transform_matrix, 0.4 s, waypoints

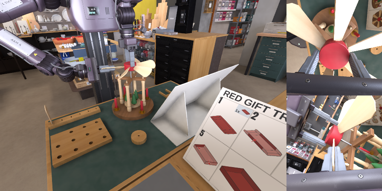R 381 -61 258, 19 98 -5, 55 -15 -82, 2. L 405 28 278, 0 2 -100, 99 -15 0, 63. Base. Camera 1029 -287 483, -73 46 -50, 54 84 -3
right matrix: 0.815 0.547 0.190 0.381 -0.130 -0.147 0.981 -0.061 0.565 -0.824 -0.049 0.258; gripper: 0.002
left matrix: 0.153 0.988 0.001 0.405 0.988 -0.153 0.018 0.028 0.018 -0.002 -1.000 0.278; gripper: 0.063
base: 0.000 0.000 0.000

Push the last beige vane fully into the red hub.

right matrix: 0.815 0.546 0.194 0.382 -0.131 -0.152 0.980 -0.059 0.565 -0.824 -0.052 0.258; gripper: 0.000
left matrix: 0.153 0.988 0.002 0.405 0.988 -0.153 0.018 0.028 0.018 -0.001 -1.000 0.279; gripper: 0.053
